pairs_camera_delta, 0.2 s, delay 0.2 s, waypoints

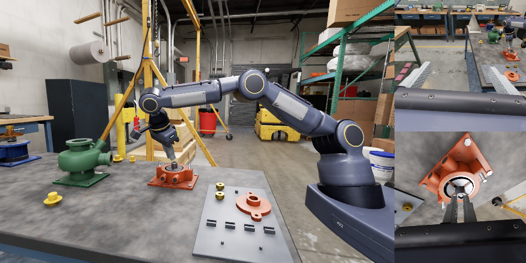R -98 89 689, 20 83 52, -67 -27 69, 10. L 410 -57 51, -95 19 24, 23 -9 97, 110. Base. Camera 1145, 2 -99 -17

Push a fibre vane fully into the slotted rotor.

R: position x=+4 y=+12 z=-12 rotation rx=+9.3 ry=-27.4 rz=-17.8 | L: position x=+0 y=+0 z=+0 rotation rx=+0.0 ry=+0.0 rz=+0.1 | base forward=+0 left=+0 turn_left=+0.0
